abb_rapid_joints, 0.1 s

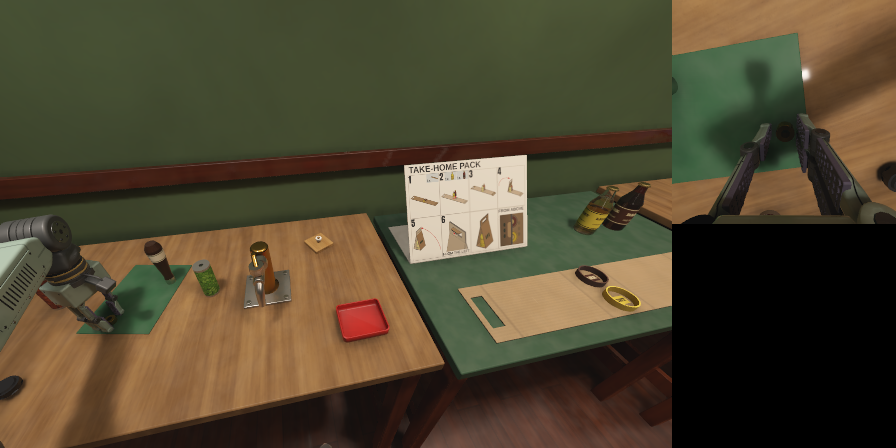R joints -74 92 88 65 89 93 121, 710 427 823, 0 0 -100, -92 38 0, 31. Torso joints 618. Base. Camera 241 -19 1362, 78 -18 -60, -22 -98 0
MoveAbsJ [-73.9,92.3,88.2,64.8,88.7,92.6,121.4], vmax, fine, tool0;
g_MoveTo 31.4;
Set_torso [617.5];
Set_base [0.0,0.0,0.0];

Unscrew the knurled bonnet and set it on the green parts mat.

MoveAbsJ [-73.8,92.9,87.9,64.7,88.3,93.1,127.9], vmax, fine, tool0;
